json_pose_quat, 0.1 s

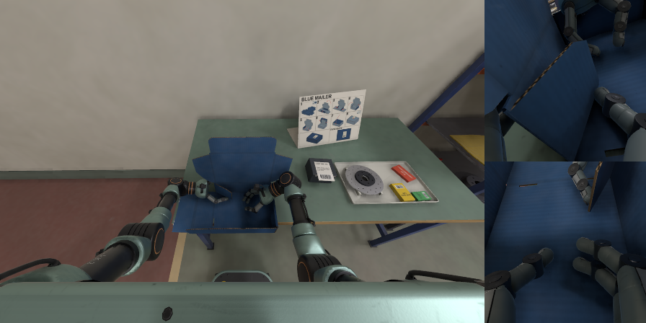R 443 -22 824, -10 73 -67, 99 6 -8, 23, tips 0 -22 145, 12 21 147, -12 16 143. L 514 81 830, 8 -96 -26, -92 3 -39, 66, tips 0 42 146, 12 -41 147, -12 -41 147. Base. Head 0 52. Camera 125 1 1545, 62 0 -78, 0 -100 0
{"right": {"position": [0.443, -0.022, 0.824], "rotation": [0.319, -0.639, -0.654, -0.248], "gripper": 0.023, "thumb": [0.000, -0.022, 0.145], "index": [0.012, 0.021, 0.147], "middle": [-0.012, 0.016, 0.143]}, "left": {"position": [0.514, 0.081, 0.830], "rotation": [0.311, 0.460, -0.646, 0.523], "gripper": 0.066, "thumb": [0.000, 0.042, 0.146], "index": [0.012, -0.041, 0.147], "middle": [-0.012, -0.041, 0.147]}, "base": [0.000, 0.000, 0.000], "head": [0.000, 0.900]}

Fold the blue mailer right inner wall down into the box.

{"right": {"position": [0.438, -0.023, 0.813], "rotation": [0.323, -0.645, -0.651, -0.236], "gripper": 0.028, "thumb": [0.000, -0.023, 0.146], "index": [0.012, 0.021, 0.146], "middle": [-0.012, 0.025, 0.149]}, "left": {"position": [0.511, 0.082, 0.823], "rotation": [0.308, 0.463, -0.649, 0.520], "gripper": 0.083, "thumb": [0.000, 0.059, 0.145], "index": [0.012, -0.040, 0.147], "middle": [-0.012, -0.040, 0.147]}, "head": [-0.002, 0.899]}
